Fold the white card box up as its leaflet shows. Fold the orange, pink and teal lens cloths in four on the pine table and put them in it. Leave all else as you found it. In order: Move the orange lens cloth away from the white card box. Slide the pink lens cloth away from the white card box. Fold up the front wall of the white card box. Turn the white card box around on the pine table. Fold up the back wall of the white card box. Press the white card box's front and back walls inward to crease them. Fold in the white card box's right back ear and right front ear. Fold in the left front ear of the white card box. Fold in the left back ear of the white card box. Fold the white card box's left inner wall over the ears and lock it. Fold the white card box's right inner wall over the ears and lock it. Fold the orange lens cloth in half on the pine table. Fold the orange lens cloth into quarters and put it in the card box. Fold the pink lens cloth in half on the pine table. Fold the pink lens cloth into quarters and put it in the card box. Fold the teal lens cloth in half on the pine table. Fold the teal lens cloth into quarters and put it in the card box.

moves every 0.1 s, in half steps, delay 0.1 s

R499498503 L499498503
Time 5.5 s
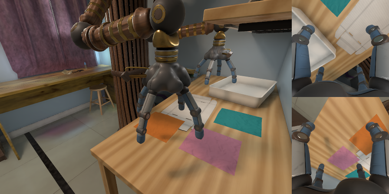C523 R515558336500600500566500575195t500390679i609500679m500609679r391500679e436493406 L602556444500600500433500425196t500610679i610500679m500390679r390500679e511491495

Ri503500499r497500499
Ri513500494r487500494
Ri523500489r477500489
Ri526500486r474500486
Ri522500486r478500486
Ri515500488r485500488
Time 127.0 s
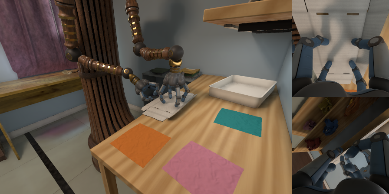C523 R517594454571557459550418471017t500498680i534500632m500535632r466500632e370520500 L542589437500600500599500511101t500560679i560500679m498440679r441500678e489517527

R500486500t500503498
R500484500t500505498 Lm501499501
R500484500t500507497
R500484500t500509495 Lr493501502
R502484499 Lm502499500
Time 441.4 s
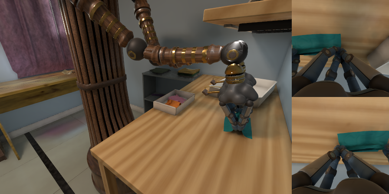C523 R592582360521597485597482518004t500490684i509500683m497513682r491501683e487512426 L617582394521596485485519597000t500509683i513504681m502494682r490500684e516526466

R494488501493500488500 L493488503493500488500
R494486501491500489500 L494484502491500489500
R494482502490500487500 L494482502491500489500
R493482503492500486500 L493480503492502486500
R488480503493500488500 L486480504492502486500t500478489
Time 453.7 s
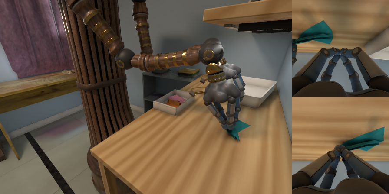C523 R580581358525594479596477513004t500490684i509500683m497513682r491501683e476521430 L610570396542585468494538592007t500511678i511498678m501485678r488499677e504536486

R491516495509502511500
R493514494509504511500
R493512494509504511500
R497508497508504509500
R495508498507502510500
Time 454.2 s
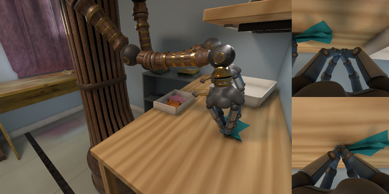C523 R579585357515598487599486508004t500490684i509500683m497513682r491501683e483516426 L610570396542585468494538592007t500511678i511498678m501485678r488499677e504537486

R495506498506502508500
R497504497505502507500
hold
hold
hold
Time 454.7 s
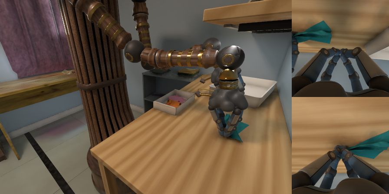C523 R578587357509599491599492506004t500490684i509500683m497513682r491501683e486513423 L610570396542585468494538592007t500511678i511498678m501485678r488499677e504537486

hold
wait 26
L497502499503500501500t500501500i500499499m501500499r498501500
L497504497504502505500t500515502i515499502m501486502r485501502
L497506497505502507500t500528502i534499502m501471502r470501502
L497508499505502507500t500530500i538500501m500467501r466500501
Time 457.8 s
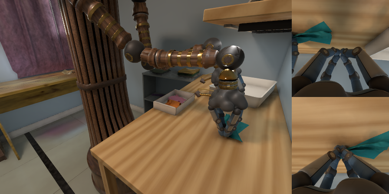C523 R578587357509599491599492506004t500490684i509500683m497513682r491501683e486513423 L610571395540586469494536593021t500519679i517498679m501479678r481500678e505536484

L497508497505502507500t500523499i528501500
L498508496505502507500t500513499r487500500
L498508496506502508500
L496510495506502508500i501501499m499499500
L496510495506504508500
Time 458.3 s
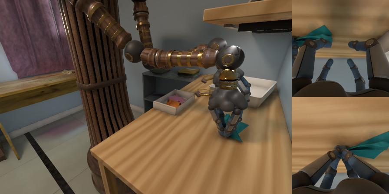C523 R578587357509599491599492506004t500490684i509500683m497513682r491501683e486513423 L610574395533590473494531595079t500549679i551498679m501450679r451500679e508534478

L497512497508504509500
L498510494508502509500
L497510493508502509500i499501500m500501500
L498508494508502509500
L496506495508502509500e515480463
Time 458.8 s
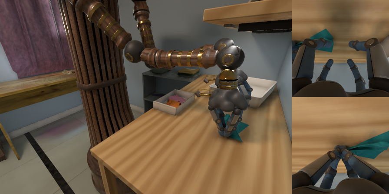C523 R578587357509599491599492506004t500490684i509500683m497513682r491501683e486513423 L609578393525595479494523597079t500549679i550499678m500450679r451500679e512530471

L498506494510502509500
L495508493510504509500
L498506494510502509500
L498506496510502509500
L498506494508502509500
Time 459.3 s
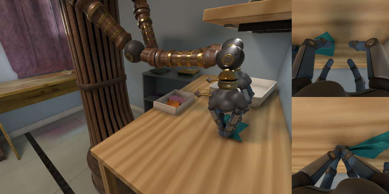C523 R578587357509599491599492506004t500490684i509500683m497513682r491501683e486513423 L609581392516598488495513599079t500549679i549500678m500451679r451500679e516525463

L498508494508502508500
L498508494509502507500
L498510494509502507500
L498510494508502508500
L498512496507500506500
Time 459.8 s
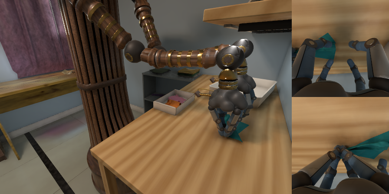C523 R578587357509599491599492506004t500490684i509500683m497513682r491501683e486513423 L608584391508600496496504600079t500549679i549500678m500451679r451500679e520521458

L498514496507500506500
L498514496507502506500
L498512496504502505500
L497512499503500503500
L497504499503500501500
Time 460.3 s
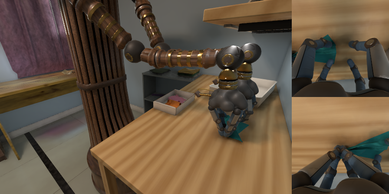C523 R578587357509599491599492506004t500490684i509500683m497513682r491501683e486513423 L608588390503600502497498600079t500549679i549500678m500451679r451500679e524517454

hold
L498498501
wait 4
L496502502
L496504502
L498504501
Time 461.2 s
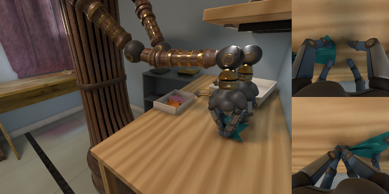C523 R578587357509599491599492506004t500490684i509500683m497513682r491501683e486513423 L608589390502600502497498600079t500549679i549500678m500451678r451500679e525517454

L498504501
Li501500501
Lm500499501
Li501499501
hold
L497506503m500498501
Li501499501
hold
Lm500498501
Lt500506500i508499501m500491501r494500500
L500504504t500511500i515499501m500484500r489500500
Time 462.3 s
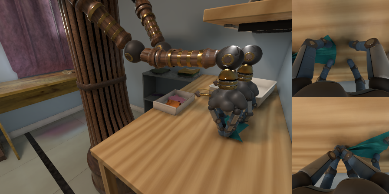C523 R578587357509599491599492506004t500490684i509500683m497513682r491501683e486513423 L608589390502600502497498600078t500549679i549500679m500451679r451500679e525516454

Lt500516500i524499500m500476500r484500500
L500506504t500517500i530499499m500471499r482500500
L500504504t500518500i533499498m500469498r481500500
L501504506i528500498m500473498
Li519500498m500482498
